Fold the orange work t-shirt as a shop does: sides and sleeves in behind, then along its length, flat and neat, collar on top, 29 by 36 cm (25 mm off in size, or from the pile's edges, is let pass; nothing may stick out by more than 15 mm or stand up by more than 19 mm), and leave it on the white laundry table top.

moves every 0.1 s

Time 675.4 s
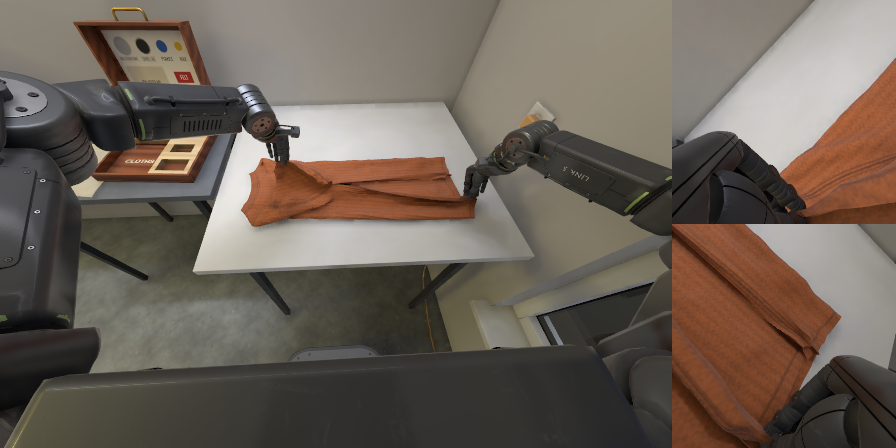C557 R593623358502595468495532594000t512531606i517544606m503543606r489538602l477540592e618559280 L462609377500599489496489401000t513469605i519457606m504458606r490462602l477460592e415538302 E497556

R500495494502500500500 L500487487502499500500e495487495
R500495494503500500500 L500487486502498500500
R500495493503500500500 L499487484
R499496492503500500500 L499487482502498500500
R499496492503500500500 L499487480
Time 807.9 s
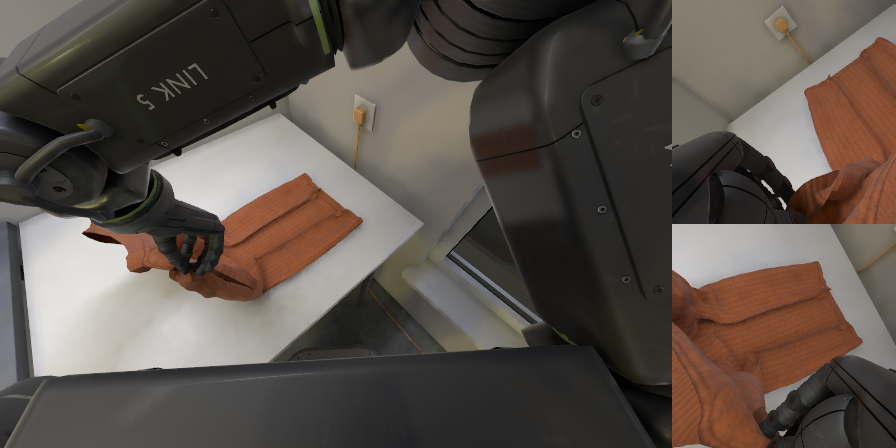C556 R449575283480587455536550579000t511533605i522540605m502542605r490538602l477540592e522505294 L394580315499600498446498416000t513466605i517451604m502457607r489461602l477460591e372556228 E497556

R504500501 L511498510497500503500
R504500501 L512498512497500503500
R504499501 L513498513496500503500
R504499502 L514497514495500503500
R504499502 L514497515495500504500
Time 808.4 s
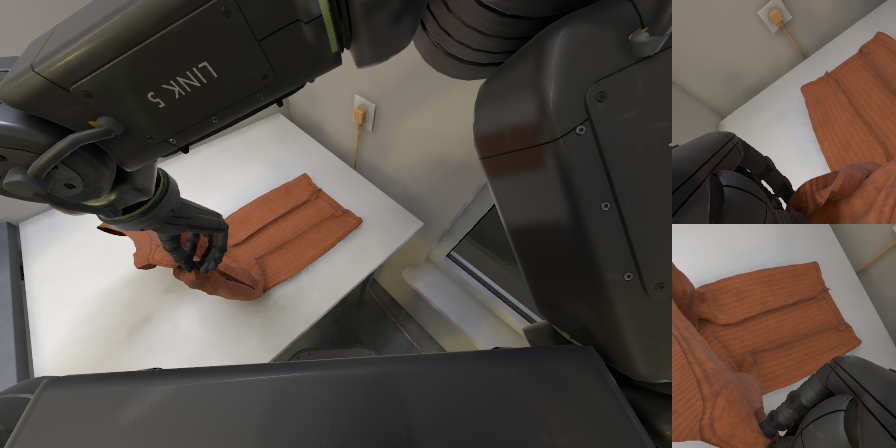C557 R450575284480587454536550579000t511533605i522540605m502542605r490538602l477540592e523505295 L398579321495600492446490416000t513466605i517451604m502457607r489461602l477460591e372550236 E497556

R504499502 L515498516494500504500
R504500502 L516498515494500505500
R504500502 L516498515494500505500
R504500502 L515498514494500505500
R504499501 L514498512494500504500
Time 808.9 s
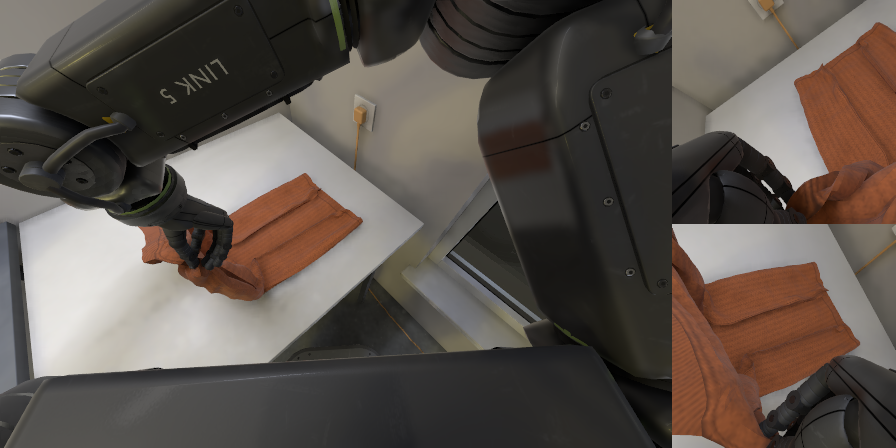C557 R451575285480587454536550579000t511533605i522540605m502542605r490538602l477540592e525505295 L404579328488598482447479418000t513466605i517451604m502457607r489461602l477460591e373542248 E497556

R503499501 L514498511495500504500
R503499501 L512498509496499503500
L510498507497500503500
L507499504
R502499499 L504499502499500501500
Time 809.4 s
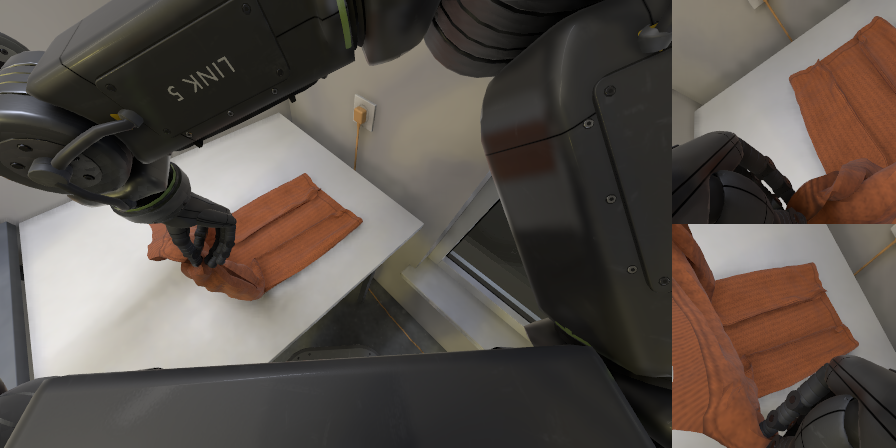C557 R452575285480587454536550579000t511533605i522540605m502542605r490538602l477540592e525505296 L408578332484596476448471419000t513466605i517451604m502457607r490461602l477460591e376538256 E497556

hold
L501499499
hold
R501499499500499500500
hold
